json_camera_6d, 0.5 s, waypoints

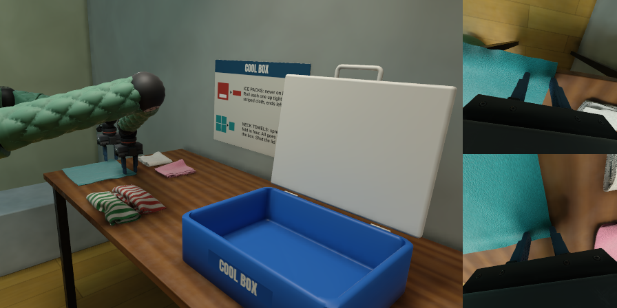R -452 73 1546, -3 96 27, 78 -15 61, 38. L -598 19 1719, -3 96 27, 78 -14 61, 40. Camera 525, 3 -96 -27
{"right": {"position": [-0.452, 0.073, 1.546], "rotation": [-0.628, -0.226, 0.745, 0.778, -0.146, 0.611], "gripper": 0.038}, "left": {"position": [-0.598, 0.019, 1.719], "rotation": [-0.624, -0.228, 0.747, 0.780, -0.140, 0.609], "gripper": 0.040}}

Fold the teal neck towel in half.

{"right": {"position": [-0.453, 0.079, 1.548], "rotation": [-0.628, -0.227, 0.745, 0.778, -0.146, 0.611], "gripper": 0.038}, "left": {"position": [-0.598, 0.026, 1.721], "rotation": [-0.624, -0.228, 0.747, 0.780, -0.141, 0.609], "gripper": 0.040}}
